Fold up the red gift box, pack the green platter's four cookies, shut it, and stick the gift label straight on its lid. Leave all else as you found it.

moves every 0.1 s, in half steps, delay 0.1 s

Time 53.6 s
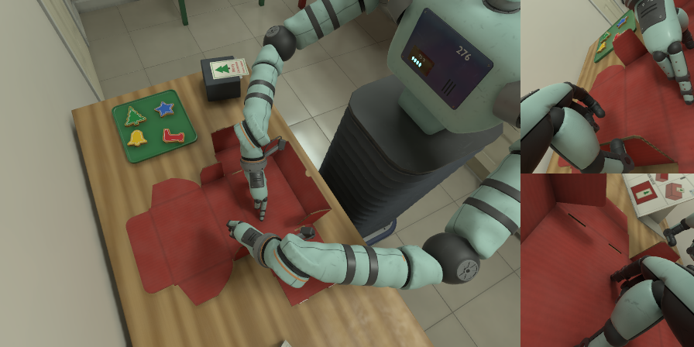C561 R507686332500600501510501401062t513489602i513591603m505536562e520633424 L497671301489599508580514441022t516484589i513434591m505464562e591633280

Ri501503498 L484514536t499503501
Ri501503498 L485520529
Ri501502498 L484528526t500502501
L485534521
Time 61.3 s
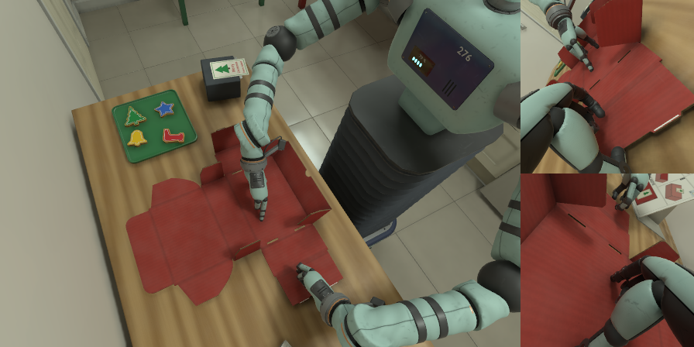C561 R507686331500600501510501401063t513488602i513591603m505536562e520633424 L536685277493599510557512419027t512489591i513434591m505464562e619639269

L492470517t501496498
L488466521
L486464527t502495498
L484466536
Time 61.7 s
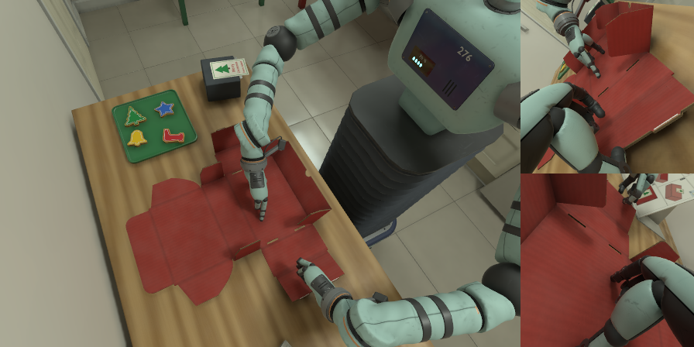C561 R507686331500600501510501401063t513488602i513590603m505536562e520633424 L535679279493599510557512419027t513489591i513434591m505464562e619637268

Ri502503498 L482472542t502495498
Ri502503498 L479480545
Ri502503498 L477488548t503497499
L477496548t502499500
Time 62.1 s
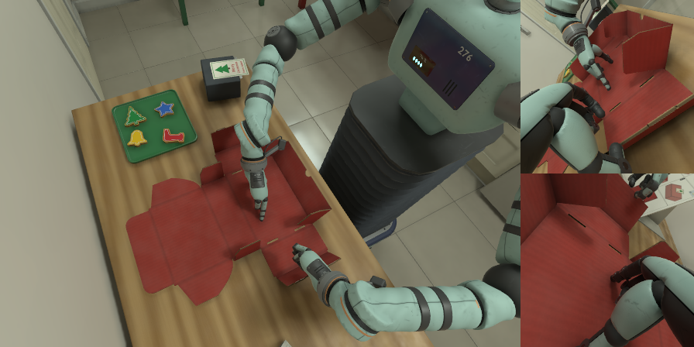C561 R508686331500600501510501401062t512488602i513591603m505536562e520633424 L532672286493599509557512419023t513485589i513434591m505464562e617635267

Ri502502498 L478504546t501501501
Rt500506501 L480510543t501502501
Ri501502498 L483516537t500503501
L484522533t500504501
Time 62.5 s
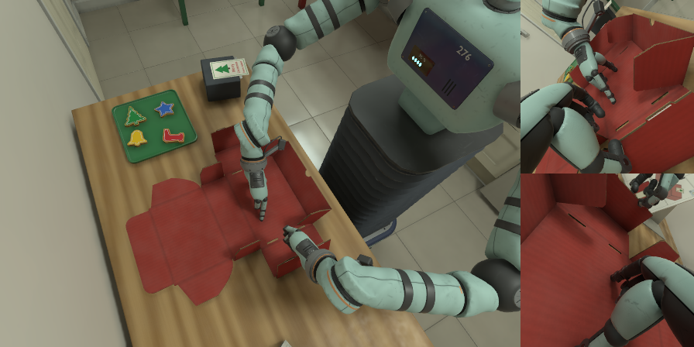C561 R507686332500600501510501401062t513489602i513591603m505536562e520633424 L527671296493599510557512419021t514482589i513434591m505464562e613636269

L486530527t500505502
L488532524t500505501
L491528518t499503501
L494522513t500502501
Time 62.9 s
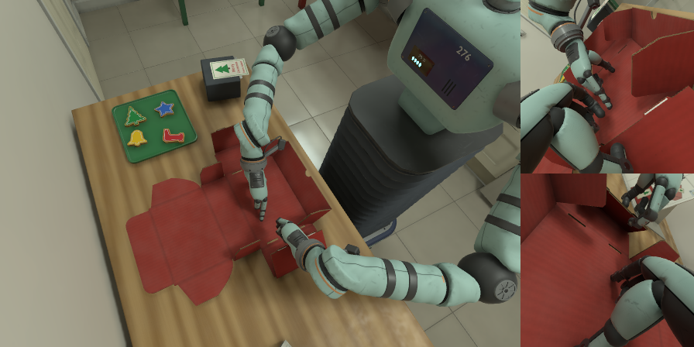C561 R507686332500600501510501401062t513489602i513591603m505536562e520633424 L524677302493599510557512419025t514487590i513434591m505464562e610639273

Rt499506501
hold
Ri500502498 Lt501500500
Ri500502498
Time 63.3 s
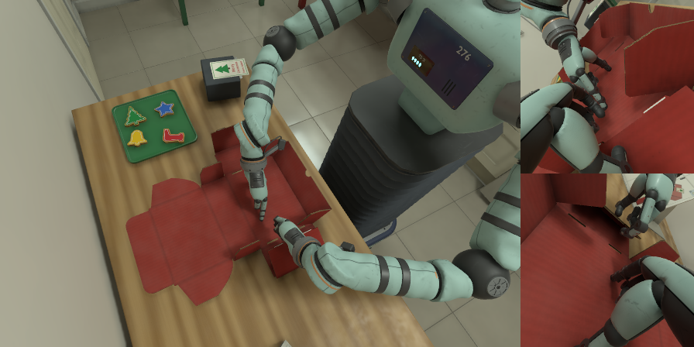C561 R507686332500600501510501401062t513489602i513591603m505536562e520633424 L523680304493599510557512419027t514489591i513434591m505464562e609641275

Ri500501498 Lt501499500
Ri501501499
Ri501501499
Ri501501499 Lt501499500
Ri501502499
Lt501499499
Rt499507502
Lt502499499
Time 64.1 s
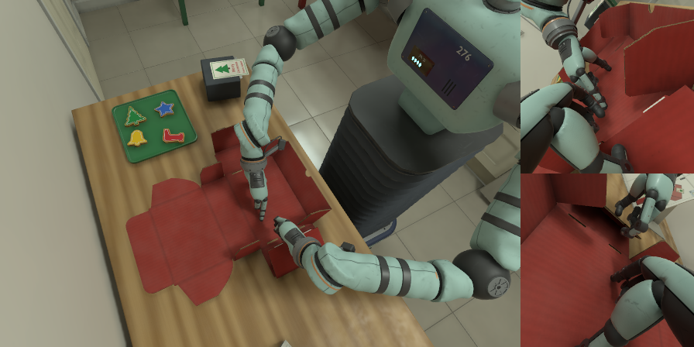C561 R507686332500600501510501401062t513489602i513591603m505536562e520633424 L523680304493599510557513419025t515487590i513434591m505464562e609641275

Rt499507501 Lt501499500
hold
Rt499505500 Lt501500500
hold
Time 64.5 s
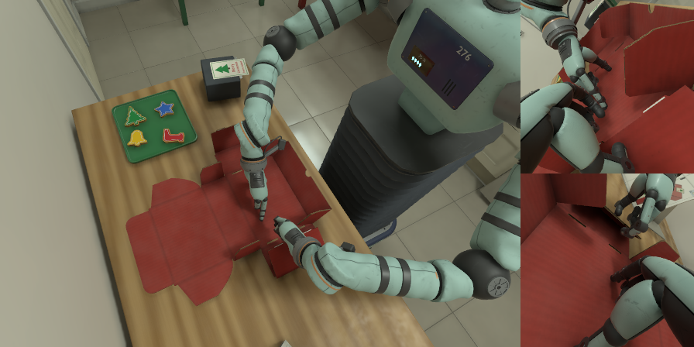C561 R507686332500600501510501401062t513489602i513591603m505536562e520633424 L523680304493599510557513419025t516487590i513434591m505464562e609641275

hold
hold
Rt499506501i501501499
Ri501501499
Ri501501499
Lt500501500
hold
Ri501502498
Ri501502499
hold
Rt499507502 Lt501500500
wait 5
Rt499507501
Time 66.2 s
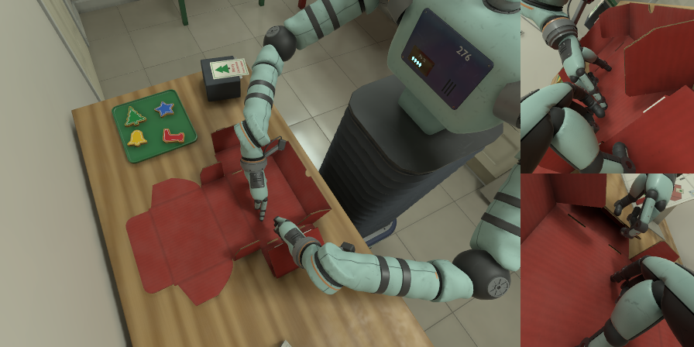C561 R507686331500600501510501401062t513488602i513590603m505536562e520633424 L523680303493599510557513419025t516487590i513434591m505464562e609641275

hold
Lt501500500
Rt499506501
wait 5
Ri500502499
hold
hold
Lt501501501
Ri501502499 L498502499t498496500i501505500
L501502496t497496500
L506496489t497496500i501505500
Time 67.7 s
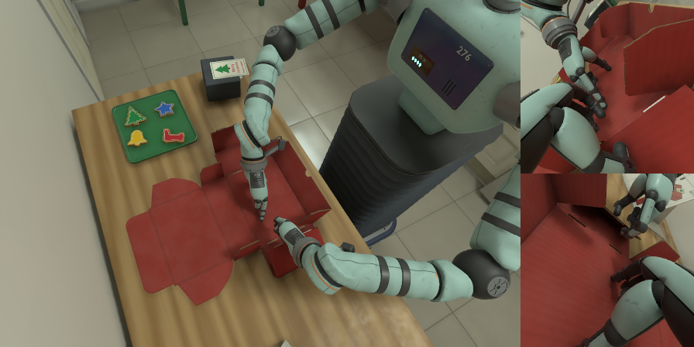C561 R507686332500600501510501401062t513489602i513591603m505536562e520633424 L523680303493599510557513419023t516486590i514437591m505464562e609641275

L509484479502498501500t498497500i500505500
L511480473i500505500
L514480470503500500500t499502500i500505500
L515484469t500503500i501505500
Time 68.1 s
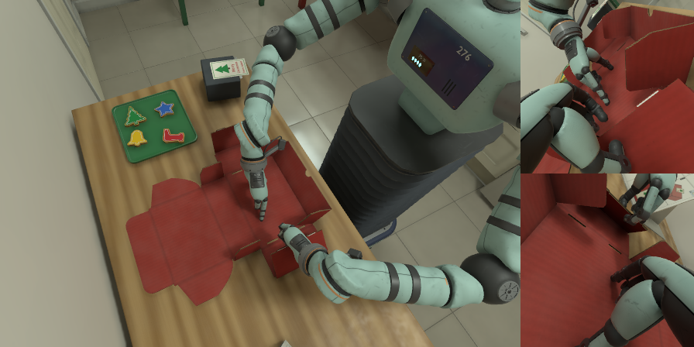C561 R507686331500600501510501401062t513488602i513591603m505536562e520633424 L526677299492599511558514419016t514483590i514443591m505464562e612640273

L514490467502500501500t500503500i501505500
L513496472i501505500
L513498474502500501500i501505500
Ri501501499 L509500479i500505500
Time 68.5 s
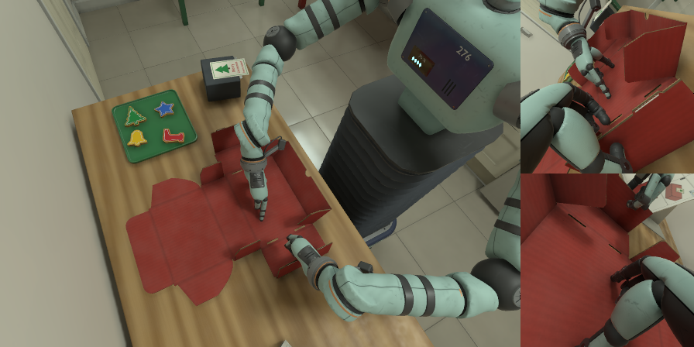C561 R507686331500600501510501401062t513488602i513591603m505536562e520633424 L529676292491599512558515420017t514486590i515449592m505464562e615638270

Ri501501499 L507500482i500505500
Rt500506501i501501499 L507500485502500501500i500505500
Ri501502499 L506502489i501505500
L503502493i500500499
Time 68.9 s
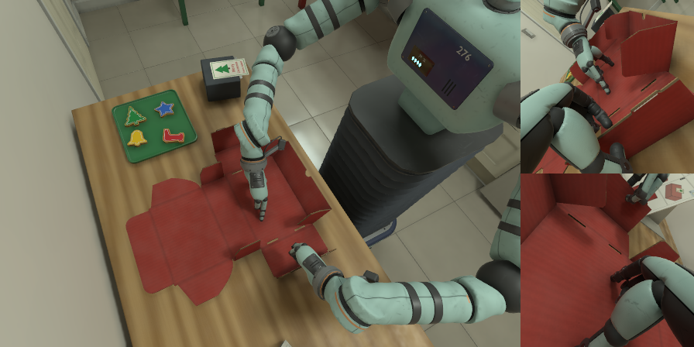C561 R507686331500600501510501401062t513488602i513591603m505536562e520633424 L531676289490599513557517420014t514486590i516454592m505464562e617638269

L502500494503500500500t500496500i501502498m500500499
L501500496t500498500i500502500m500499500
L501500496t500496500
Lt501495500m500500501
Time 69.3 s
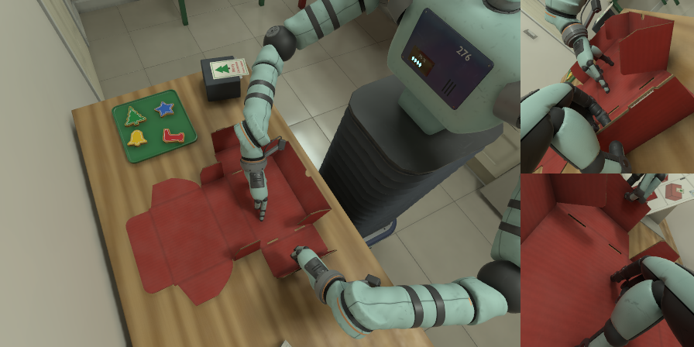C561 R507686331500600501510501401062t513488602i513591603m505536562e520633424 L531676287490598515557518420010t514483590i516457591m505463562e618638269

L501498498
L503498497t501495500
L501500496t500495500
L502500494t500495500
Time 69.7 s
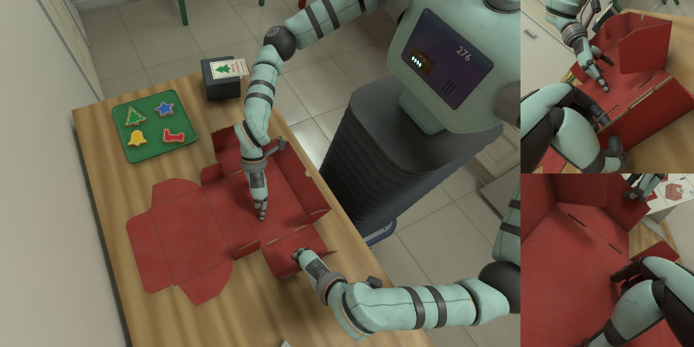C561 R507686331500600501510501401062t513488602i513591603m505536562e520633424 L532676287490598515557518420004t515478590i516457592m505463563e619638269

Ri501502499 L505500491t500495500
L506498492t500495500
L501494498499500502500t500494500
L498486506494502501500t500498499i500501499
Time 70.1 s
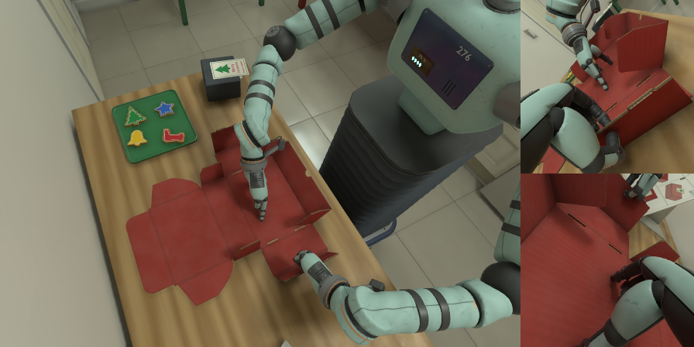C561 R507686331500600501510501401062t513488602i513591603m505536562e520633424 L533676285490598514557518420000t514472591i516457592m505463563e620637268

L494480511491502498500t501495497i501505497m500500498
L492474517485500496500t502491495i502508495
L490468522479502494500t502489494i502509494m500500497
L486464527478502492500m500500497
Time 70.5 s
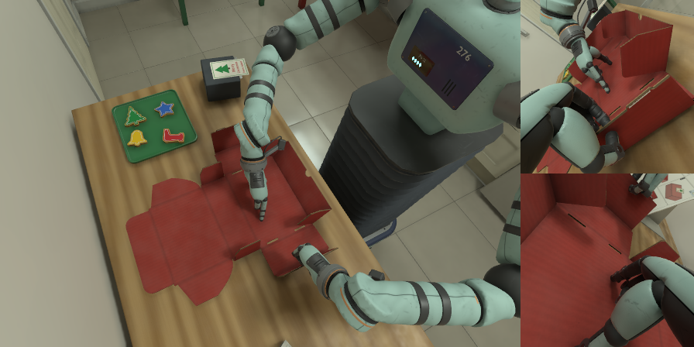C561 R507686331500600501510501401062t513488602i513591603m505536562e520633424 L532672288492600505557509418000t514471590i516459591m505463562e619635267

Rt499506501 L485462531475502493500t501488494i502509494
L481464539472504493500m500500497
L478466546471506492500i502509493e442472507
L474470554469506490500t502488494m500500497e433472516
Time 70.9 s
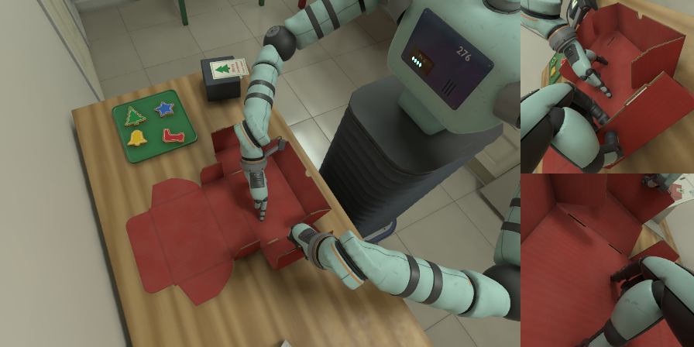C561 R507686331500600501510501401062t513488602i513591603m505536562e520633424 L528665295497599486554489417000t514471591i516459591m505462559e611628265

L471476559468506492500e427470523
L472484557471506492500e430474529
L473492553477506494500i502510492m500500498
Ri501502499 L479498542483506496500
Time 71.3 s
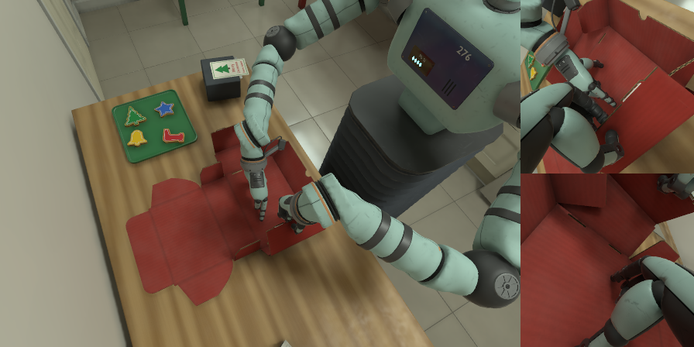C561 R507686332500600501510501401062t513489602i513591603m505536562e520633424 L523660306503593463549467419000t515471591i516459592m505462556e596622270

L486498527488504498500
L491500514493502499500m500500498
hold
hold
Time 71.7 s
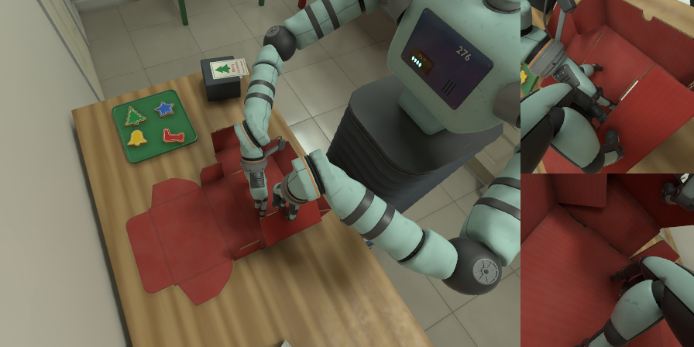C561 R507686332500600501510501401062t513489602i513591603m505536562e520633424 L520660311503589455546459422000t515471590i516459592m506462554e589620274

hold
Ri501501499
Ri501501499
Ri501501499
Ri501501499
Ri501501499
Ri501501499
Ri501502499
hold
Lt501489495i503511491m500500499
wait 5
Ri501501499
Ri501501499
Ri501501499 L498500496503500500500t500491497i502509493
Ri501501499 L507500482509498502500t500497499i501504498
Ri501501499 L512502466517496504500t500501500i500499500
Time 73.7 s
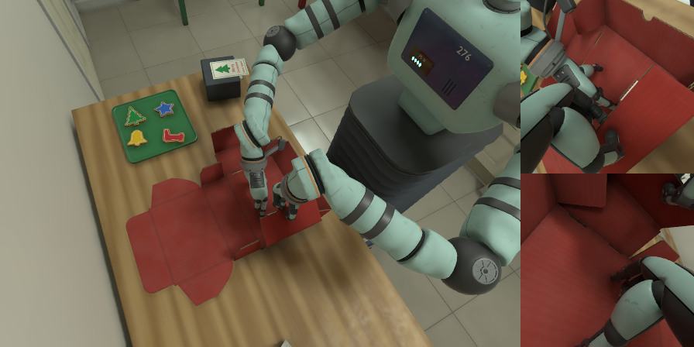C561 R507686332500600501510501401062t513489602i513591603m505536562e520633424 L520660311503589455546459421000t515471590i516459592m506462552e589620274

Ri501501499 L517502457522496505500t500501500
Ri501501499 L520502457522496505500t500502499i500498500
Ri501501499 L517502463522494505500t500503499i499498500
Ri501502499 L515502466520494504500t500505500i499494501m500500501
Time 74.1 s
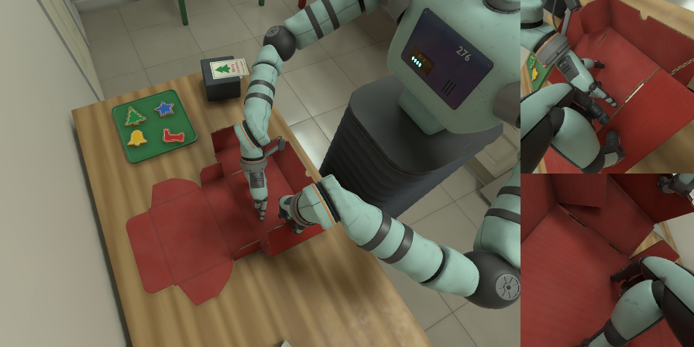C561 R507686332500600501510501401062t513489602i513591603m505536562e520633424 L523660305501594466549470418000t515472591i516458592m506462552e598623269

L514496467517496504500t499509501i498486500m500501505
L508488471519496505500t499511501i498485500m500502505
L487472481517494504500t499507500i499489499m500501506
L459458493515494504500t500501499m500500505
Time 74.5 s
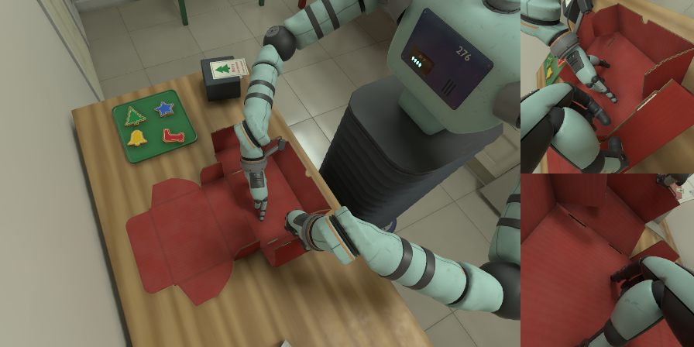C561 R507686332500600501510501401062t513489602i513591603m505536562e520633424 L527660297498598482554486417013t514481591i514446592m506463556e606625265

L427464498509492505500t500498499m500499504
Rt500506501 L404480497505490504500m500500503
L399498495503488503500t500499500
L409516495502490504500
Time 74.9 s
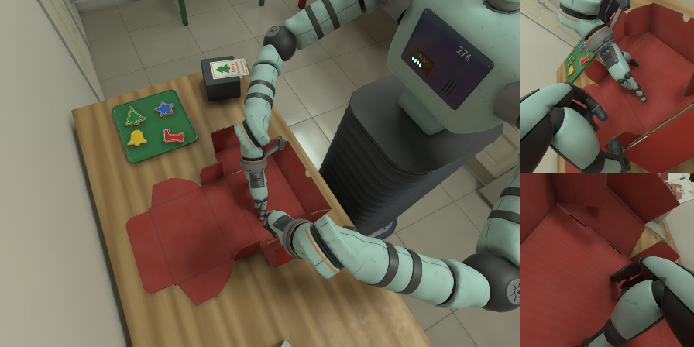C561 R507686332500600501510501401062t513489602i513591603m505536562e520633424 L513653296496599490559494419017t514482590i514441592m506463561e596621270

Ri500501499 L434536496502494504500
Ri500501499 L461552494500496503500
Ri500501499 L479556494
Ri500501499 L490550497
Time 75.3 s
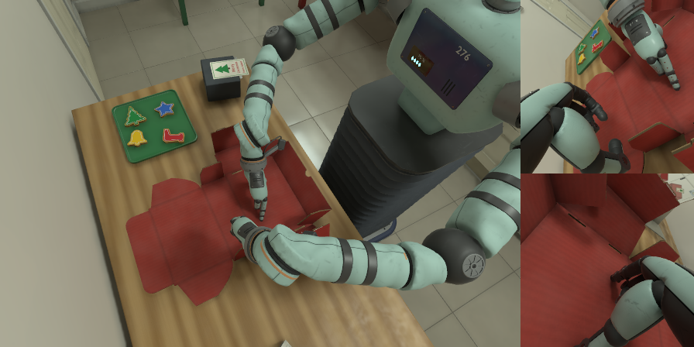C561 R507686332500600501510501401062t513489602i513591603m505536562e520633424 L498660295495600493563497422016t514481590i514441592m506464562e584621279

Ri500501499 L494532498
L498512499
Ri501501499
Ri501501499
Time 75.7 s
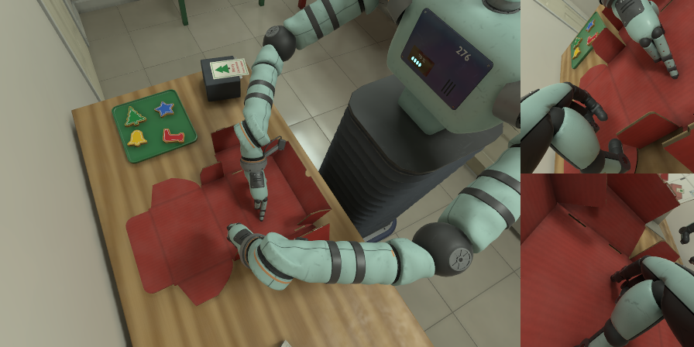C561 R507686332500600501511501401062t513489602i513591603m505536562e520633424 L496668295495600492563497423016t514481590i514441592m506464562e583624282

Ri501501499
Ri501501499
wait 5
Ri500501499
Rt499506501
Ri501501499
Ri501501499
Ri501501499
Ri501501499
Ri501501499
Ri501501499
Ri501501499
Ri501501499
Ri501501499
Ri501501499
Ri501501499
Ri501501499
Ri501501499
Ri501501499
Ri501501499
Ri501501499
Ri500501499
hold
Ri501501499
Ri501501499
Ri501501499 L498500499t500498500i500503500
Ri501501499 L500512497t500495500i500505500
Ri501501499 L501524496
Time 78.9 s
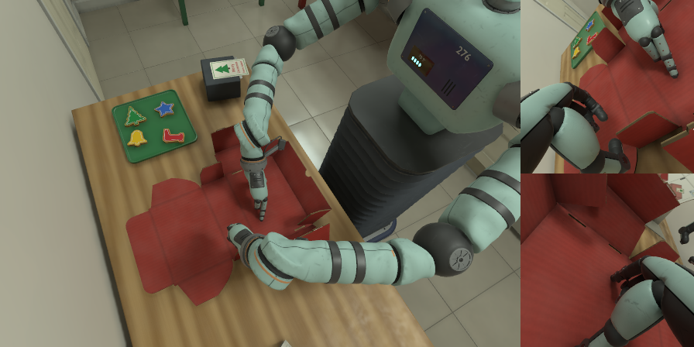C561 R507686332500600501510501401062t513489602i513591603m505536562e520633424 L496668295495600492563497423015t514481590i514442592m506464562e583624282

Ri501501499 L501530496t501496500i501505500
Ri501501499 L500528500i501505500
Ri501501499 L500520500i501505500
Ri501501499 L500510500t500498500i500505500
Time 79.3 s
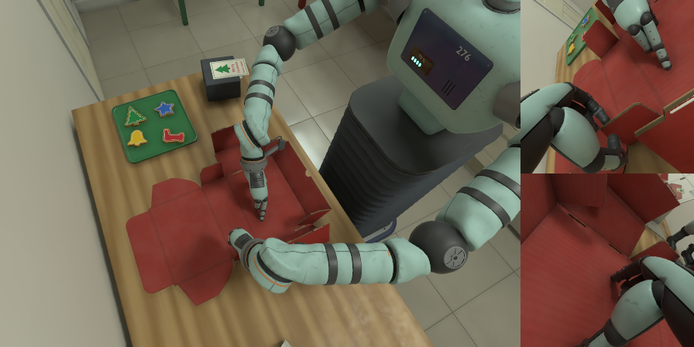C561 R507686332500600501510501401062t513489602i513591603m505536562e520633424 L496674294495600492563497423007t515476590i515448592m506464562e583626284

Ri501501499 Lt500497500i500505500
Ri501501499 L501502498t500497500i501505500
Ri501501499 Lt500497500i501505500
Ri501501499 Lt500497500i501505499
